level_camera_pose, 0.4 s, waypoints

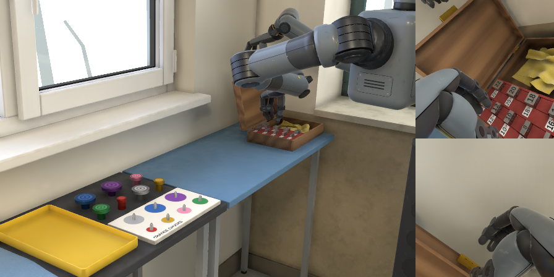R 193 346 2086, -10 99 6, -83 -12 54, 36, tips 17 21 124, 26 73 125, 6 73 125, -13 40 67. L 258 507 1890, 5 100 7, 49 4 -87, 29, tips 17 -24 124, 26 -70 125, 6 -70 125, -13 -40 67. Base. Camera 618, 1 30 95, 100 -3 0
R548587772490599506417488554036t500500500i500500500m500500500r500500500 L564627722505600507549504413029t500500500i500500500m500500500r500500500 B500500500

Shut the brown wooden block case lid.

R552594769490599507417488554034 L558626709505600507549504413029m500501500
